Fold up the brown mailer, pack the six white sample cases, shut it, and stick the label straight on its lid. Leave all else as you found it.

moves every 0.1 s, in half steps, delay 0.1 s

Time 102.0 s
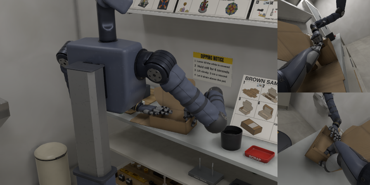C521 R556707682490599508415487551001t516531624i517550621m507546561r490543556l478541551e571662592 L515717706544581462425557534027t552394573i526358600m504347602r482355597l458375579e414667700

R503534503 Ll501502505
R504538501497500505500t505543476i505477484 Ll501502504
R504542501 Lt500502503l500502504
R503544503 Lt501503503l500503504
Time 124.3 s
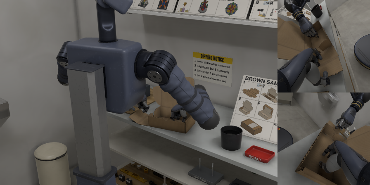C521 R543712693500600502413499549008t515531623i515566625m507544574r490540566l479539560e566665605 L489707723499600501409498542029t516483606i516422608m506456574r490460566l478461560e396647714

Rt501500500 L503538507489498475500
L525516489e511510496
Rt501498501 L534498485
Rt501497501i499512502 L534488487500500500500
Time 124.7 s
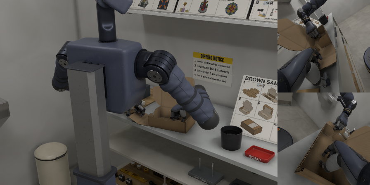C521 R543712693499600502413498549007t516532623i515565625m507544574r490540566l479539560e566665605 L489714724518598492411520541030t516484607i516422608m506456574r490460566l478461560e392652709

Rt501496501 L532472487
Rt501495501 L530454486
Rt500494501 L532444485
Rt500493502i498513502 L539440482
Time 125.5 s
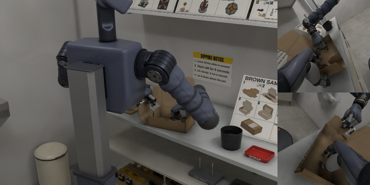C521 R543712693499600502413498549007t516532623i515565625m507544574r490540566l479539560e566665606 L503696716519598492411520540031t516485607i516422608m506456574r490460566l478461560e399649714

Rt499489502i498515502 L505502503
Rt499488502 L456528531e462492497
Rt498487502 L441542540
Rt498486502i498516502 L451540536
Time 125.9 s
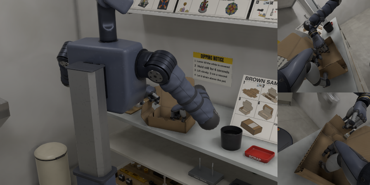C521 R543712693499600502413498549007t516532623i515565625m507544574r490540566l479539560e566665606 L506694714518598492411520541031t515485607i516422608m506456574r490460566l478461560e400648715

L458512531t501500500
Rt498486503 L463478528
Ri498518503 L484444515
L508426500
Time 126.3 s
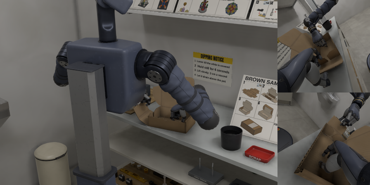C521 R543712693499600502413499549008t516531623i515564625m507544574r490540566l479539560e566665606 L495696720519598492411521540031t516485607i516422608m506456574r490460566l478461560e392646714

Rt498485502 L515450499
Ri498519501 L510486502
Rt498485501i498519501
hold
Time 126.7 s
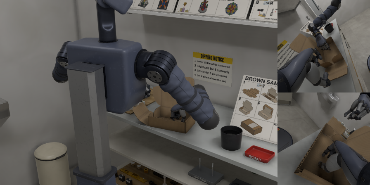C521 R543712693499600502413498549010t516529624i515565626m507544574r490540566l479539560e566665606 L496685720519598492411520541031t516485607i516422608m506456574r490460566l478461560e392642716

Rt497485501
Rt497485502i498519502 Lt500501504i499497505
Lt503508512i499488514
Lt500517516i499479516
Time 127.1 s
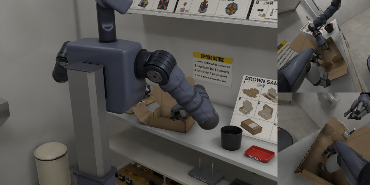C521 R543712693499600502413499549012t515527624i515565625m507544574r490540566l479539560e566665606 L496685720519598492411520541032t516485608i516421609m506456574r490460566l478461560e392643716

Ri498519501 Lt497523511i500478509
Ri498519501 Lt499518504
Lt499510499
Lt500504499i501499500
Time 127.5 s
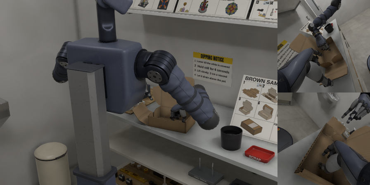C521 R543712693500600502413499549014t515526624i515568626m507544574r490540566l479539560e566665606 L496685720519598492411520541068t515508624i515395624m506456574r490460566l478461560e392643716

R503536495t498488502
Ri498516501
Rt498489501 L501504506t500491501i500504501
Ri499511500 L487506513498502500500t500483502i500512502
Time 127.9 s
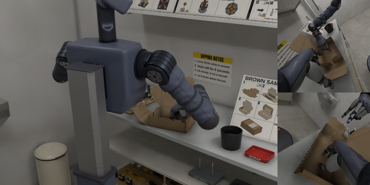C521 R542711693500600502413499549017t515526625i514572626m507544574r490540566l479539560e566665606 L496685720519598492411520541072t515512623i515394624m506456574r490460566l478461560e392643716

Ri499509500 L470510522498504500500i500511501
Rt498490501i499508500 L463512526499506498500t500488500i500513500
Ri499506501 L461512526499506498500t500490500i500511500
Ri499505501 L462512524498506500500t500488500i500512500
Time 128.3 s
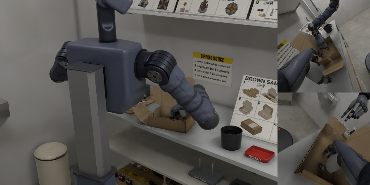C521 R542712693500600501413499549017t515526624i514572626m507544574r490540566l479539560e566665606 L490686723520598491412522543048t515495625i515408625m506456574r490460566l478461560e387642714

Rt498491501i499504501 L463512524498506500500t500488500i500513500
Rt498492501i499504501 L465514525498506500500t500490500i500512500
Rt499493502i500503501 L468518523499504498500t500491500i500512500e483492494
Ri500502501 L485540513497502497500t500493500i500505500e494504492
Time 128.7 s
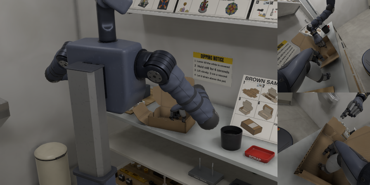C521 R542712693500600502413499549018t515525624i514571626m507544574r490540566l479539560e566665606 L481689727520597489415523547026t515481625i515424625m506456574r490460566l478461560e382640712

Rt499494502i500501501 L503562503495502495500t500497500i500504500
Ri500500501 L524552493495502495500t500497499i500505499
Rt499495500i500499500 L539530484495500495500t500488497i501515497m500500497r500500498l501500498
Ri500499500 L546506480496500491500t499500500i499500500m500499500r499500500l501500500
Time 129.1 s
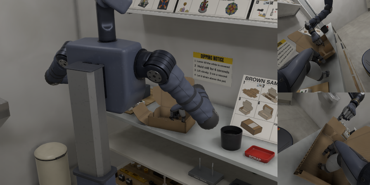C521 R542711693500600501413500549017t515525626i514570626m507544574r490540566l479539560e566665606 L480698727524596486416528547016t515475625i516432625m506456574r490460566l478461560e384644710

Rt499496500 L548488478494500488500t500503501m500500501r500500501
Rt499497501i501498500 L551482477491500486500i499489502r500500501l500500501
Rt499498501i501497500 L553482475488500483500t500502500i499492501
Rt499499500i501497499 L553488475488500481500i499494501
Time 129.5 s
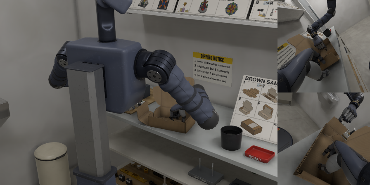C521 R542711693500600502413499549018t515524625i514570626m507544574r490540566l479539560e566665606 L490696722533593482420538546014t515474625i515434625m506456574r490460566l479461559e388649709

Rt499499500i501496499 L553494475489498479500
Rt499500500i501495499 L551502477487498478500e526532484
Rt499501500i501494499 L548510478487500478500i500498500
Ri501493499 L543516481486500480500i500499500
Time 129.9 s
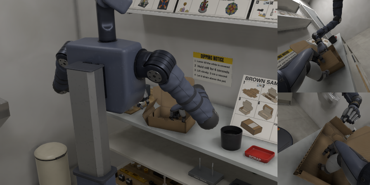C521 R542712693500600502413499549018t515524625i515570626m507544574r490540566l479539560e566665606 L501693715548584474427555541017t515474624i515430626m506456575r490460566l479461560e393655706

Rt499502500 L541518483488500481500
Rt499503500i501492499 L534522487491500486500i500502500
Ri501491499 L525526491494500490500
Rt499504500 L517526496501500502500i500504499
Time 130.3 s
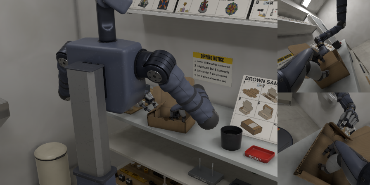C521 R542712693500600502413499549018t515524625i514570626m507544574r490540566l479539560e566665606 L509696711559573467436568536018t515475624i515427626m506456575r490460566l479461560e401663701

Rt499505500i502489498 L515526497510500517500i500505499
Ri502489498 L513522499516500528500i500505499
Rt499506500i502489498 L513518499518500535500t500498500
Rt499504500 L513514497520500538500t501493499i502508499m500500498r500500499l500500499e507456547
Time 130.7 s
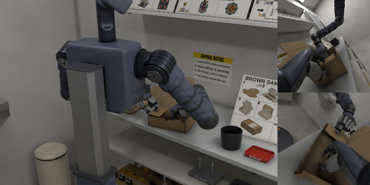C521 R543712693501600501413500549012t515526624i516563625m507544574r490540566l479539560e566665606 L511700709552580471430560540017t515475624i514430625m506456575r490460566l479461560e403662703

Ri499504501 L513512499522500538500m500500497r500500497l500500498e515454549
Ri499507501 L511510498522500538500i501506499m500500497l500500497
Rt500501501 L511510498518500535500t500494499m500500497r500500497
Ri499508502 L510508500511500521500r500499498l500499498
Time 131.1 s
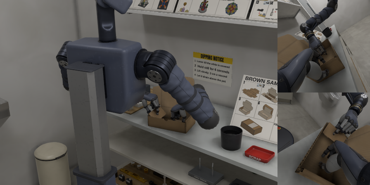C521 R543712693502600500413501549008t514529624i516560624m507544574r490540566l479539560e566665606 L512702709527595485417531547012t515472624i516434625m506457572r490460564l479461558e406653713

Ri499507502 Lt501494499i500504500m500500497r500499498l501499498
Rt500500501i499507502 Li500502500m500500497r500500497l501499498
Rt500499500i498508501 Lt501496499i499500500m500500497r500500497l500499498
Ri498509501 Lt501498499i500499500r500499498l500500499
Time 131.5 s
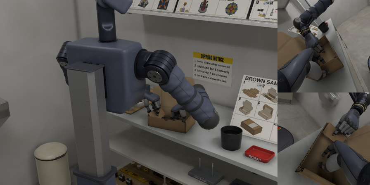C521 R543712693502600501413501549009t515529625i516563625m507544574r490540566l479539560e566665606 L512703709518598491415520548010t515471624i516436625m506456568r490459561l479460555e408650715

Rt500499500 Lt501499500i500498500m500500501r500499500
Ri498510502 Lt500499500r500500502l500501501
Lm500500502l500501502
Rt501498501i498510502 Lt500499500m500500502r500501502
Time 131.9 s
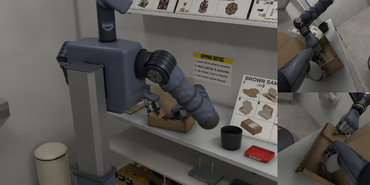C521 R543712693501600501413501549010t514529624i515563624m507544574r490540566l479539560e566665606 L512703709518598491415520548013t515473624i515433625m507456568r490459560l479460554e408650715

Ri498511502 Li499500500m500500502r500500502l501500502
Ri498512502 L503506505500500502500t501490498i501508499m500500502
L503506505501500504500t502481494i502517495m500499500r499500500
Rt501497502i498513503 L501506504501500504500m500500499l500500499
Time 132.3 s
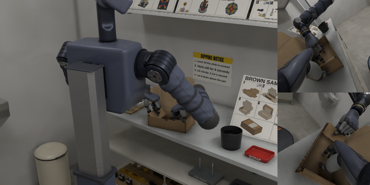C521 R543712693501600501413501549010t514529624i515564624m507544574r490540566l479539560e566665606 L512703709517598491415520548013t515472624i515433625m507457570r490459562l479460557e408650715

L503504505501500504500t502481494i502514495r500500498
Ri498514502 L503502505503500507500t502481494i502513496m500500499l500500498
L503502505503500507500t502481494i502514496m500500499
Rt501496501i498515502 L501504506503502507500t503480493i503516495
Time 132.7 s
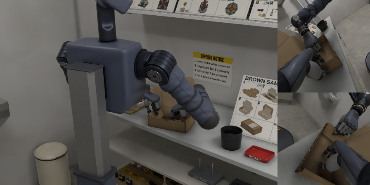C521 R543712693501600501413500549010t515529625i515564625m507544574r490540566l479539560e566665606 L512704709513599493414515548005t516468623i516439624m507456569r490459561l479460555e409649716

L501504506503500507500t502478492i503518493m500500499r500499499
L501506506503500505500t503478492i504521492l500499499
Rt501495500 L501508506t503477491i504522491m500500499
Ri498514501 L501510506
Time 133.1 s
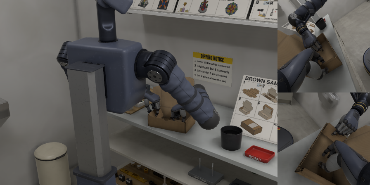C521 R543712693501600501413500549011t515529625i515566626m507544574r490540566l479539560e566665606 L511704709509599495413511549003t516466623i516438624m507456568r490458560l478460554e410648717

L501514504t502476490i502525489m500500499r500500499
Rt501495501 L500514502
Lt501475489i501527488m500499499
Ri497515502
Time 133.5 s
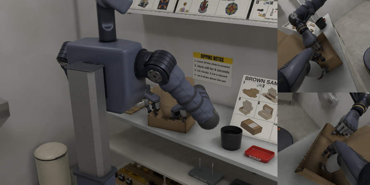C521 R543712693500600501413499549012t515528624i515565625m507544574r490540566l479539560e566665606 L512704710510599496413511549002t518464623i522439625m507456567r490458559l478459554e410648717

Lt502473488i501528487m500500499l500500499
hold
L503516507t505471486i506529486r499499499
L503522507
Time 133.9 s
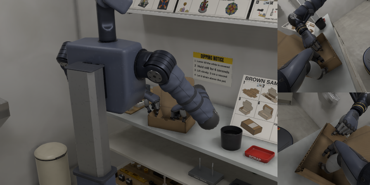C521 R543712693500600502413499549011t515528624i515565625m507544574r490540566l479539560e566665606 L511704709510599495414511549002t515464623i516439624m507456566r490458559l478459553e410649717

Ri498516502 L503526505t505470485i506530485m500500499
Rt501494502 L503530505t505470485i506531484r500500499
L503532503t504469484i507532483l501499499
L506532501
